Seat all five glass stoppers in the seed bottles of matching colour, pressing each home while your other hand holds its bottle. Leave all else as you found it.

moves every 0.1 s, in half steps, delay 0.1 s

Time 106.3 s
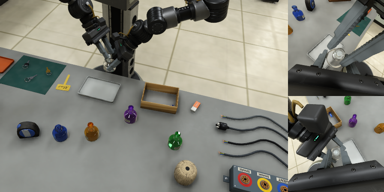C548 R476660446552581472453500412028e389610497 L473675446434574484476500597054e578605463

R503486500
hold
hold
R500500500500500500472
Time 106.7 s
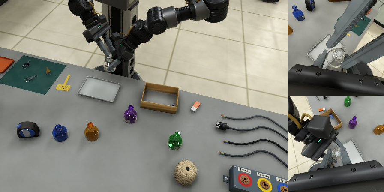C548 R477658446552581472453500412028e390608497 L473675446434574484476500597054e578605463

hold
hold
hold
hold
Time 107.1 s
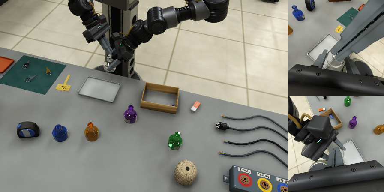C548 R477658446552581472453500412000e390608497 L473675446434574484476500597054e578605463

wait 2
R498506501
R498512501
R500512500
hold
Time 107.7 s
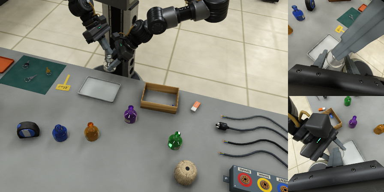C548 R477659446552581472453500412000e390609497 L473675446434574484476500597054e578605463

hold
hold
R498510501
R498516501
R498522501
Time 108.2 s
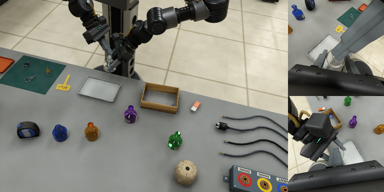C548 R477659446552581472453500412000e390609497 L473675446435574484476500597054e578605463

R500522500
R500520500
hold
hold
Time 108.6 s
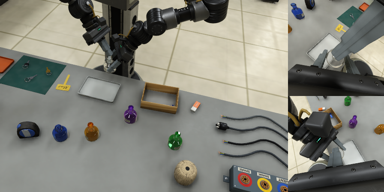C548 R477660446552580472453500412000e389611497 L473676446435574484476500597054e577605463

R498502501e506504498
R498486501500500503536
R494470502
R487458502 L504496499
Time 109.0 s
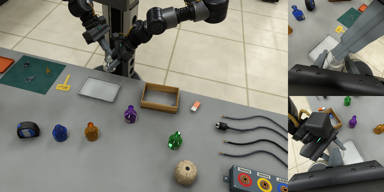C548 R477658446552581471453499412000e390610497 L472675446434573484476500597054e578606463

R477462502 L508502487
R473470500 L514502468500498500500
R482484499 L523500439502492499500e506492505
L532498418502484496500
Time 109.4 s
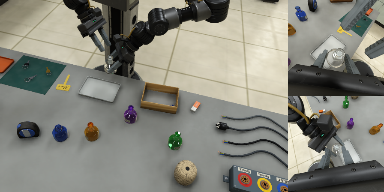C548 R472651446551581471453499412036e386605498 L475675442434573483475500597054e579606464

R500500500 L538498403502478496500
L542500395502472496500
L545498391501470494500
L543498392501470494500
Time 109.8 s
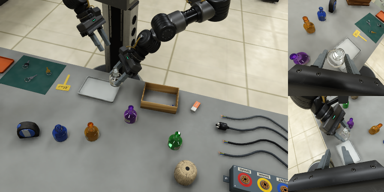C548 R472651446551581471453499412036e386604498 L483675421440576474459499591054e579604464

L543496392500470497500
L543496392500470497500e477490482
L545498391500470497500e472490478
L543496392499470498500e468490476
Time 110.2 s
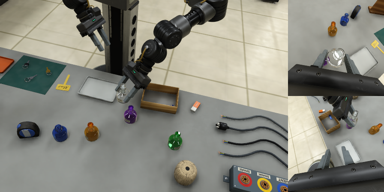C548 R472651446551581471453499412036e386604498 L492674398448577463441499581054e576603461

L543496392499470498500
L545496391497470500500
L545496391497470500500
L543498392496470501500
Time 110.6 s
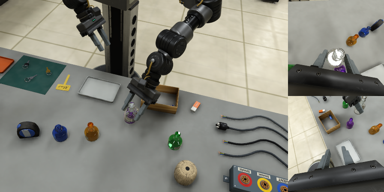C548 R472651446551581471453499412036e386604498 L502674375458577453425499566054e569602456

L541508396496470501500
L538524403496470501500
L530556429494470502500
L518584460494472502500
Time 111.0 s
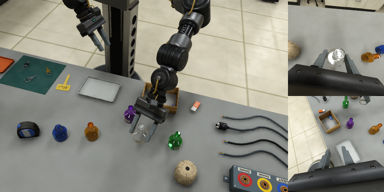C548 R472651446551581471453499412036e386604498 L510677354468576443413500549054e557605449

L510590483494476502500
L504580495496482501500
L501558502
L497536502498498501520
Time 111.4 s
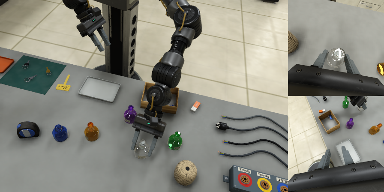C548 R472651446551581471453499412036e386604498 L512695350476574437406500535054e551616447

L497516502
L500504503500500500500
hold
hold
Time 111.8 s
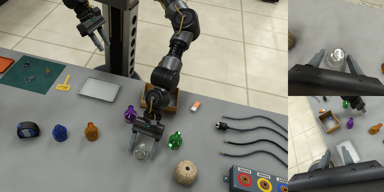C548 R472651446551581471453499412036e386604498 L512698350476573437406500535074e550619447

L498500501
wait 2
R498500501502500496500 L501484504
R496502501501500492500 L503466510500498500500
R493504500502500486500 L507452517505492504500
